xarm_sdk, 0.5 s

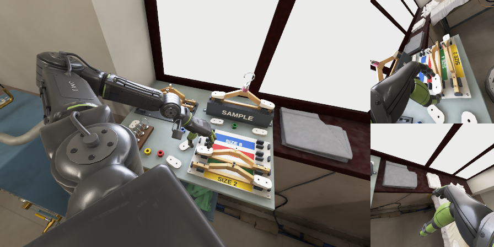R 578 -113 399, 0 0 -100, 100 0 0, 96, tips 15 -12 123, 21 106 124, 4 106 125, -13 107 122, -28 104 102. L 339 336 96, -1 -4 -100, -84 55 -1, 51, tips 15 -13 124, 24 -79 126, 6 -80 125, -10 -40 66, -22 -39 60. Base. Head 54 48. Camera 69 66 641, 39 54 -74, 81 -59 0
right.set_servo_cartesian([578.4, -112.8, 399.0, -179.9, 0.1, 90.0])
right.set_gripper_position(850)
right.move_thumb(14.9, -12.0, 123.1)
right.move_index(21.1, 105.6, 124.2)
right.move_middle(3.9, 106.3, 125.3)
right.move_ring(-12.5, 106.7, 121.6)
right.move_little(-28.2, 104.3, 102.2)
left.set_servo_cartesian([338.6, 335.7, 95.9, -179.4, -2.3, -123.1])
left.set_gripper_position(452)
left.move_thumb(15.0, -13.5, 124.2)
left.move_index(23.7, -79.2, 125.8)
left.move_middle(6.5, -79.9, 125.2)
left.move_ring(-10.1, -40.2, 66.0)
left.move_little(-21.8, -39.4, 59.6)
base.move(0.0, 0.0, 0.0)
head.move(54.1, 47.8)

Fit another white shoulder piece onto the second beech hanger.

right.set_servo_cartesian([578.6, -113.1, 399.0, -179.8, 0.1, 90.0])
left.set_servo_cartesian([335.7, 373.6, 81.3, -179.8, -1.4, -152.2])
left.set_gripper_position(458)
left.move_thumb(15.0, -13.2, 124.1)
left.move_index(23.7, -80.0, 125.7)
left.move_middle(6.4, -80.2, 125.2)
left.move_ring(-10.2, -40.1, 66.0)
left.move_little(-21.7, -39.5, 59.4)
base.move(0.2, 0.1, 0.0)
